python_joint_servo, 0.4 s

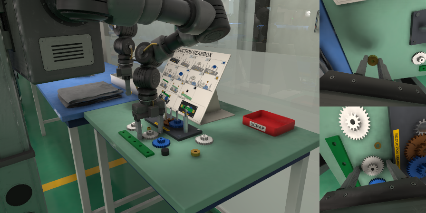R joints 81 1 -121 115 -65 -21 -63, 333 -61 814, 0 0 -100, 100 -9 0, 77. L joints 92 34 -116 121 -67 -11 145, 422 234 893, 0 0 -100, -49 -87 0, 28. Torso joints 787. Base. Camera -143 -775 1220, 56 76 -33, 80 -60 -5
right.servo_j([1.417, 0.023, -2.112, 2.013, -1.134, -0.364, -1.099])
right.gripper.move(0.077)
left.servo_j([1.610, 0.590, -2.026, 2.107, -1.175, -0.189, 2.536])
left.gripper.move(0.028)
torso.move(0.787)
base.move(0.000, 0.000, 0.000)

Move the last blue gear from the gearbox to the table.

right.servo_j([1.545, 0.045, -2.029, 2.127, -1.188, -0.257, -1.012])
left.gripper.move(0.000)
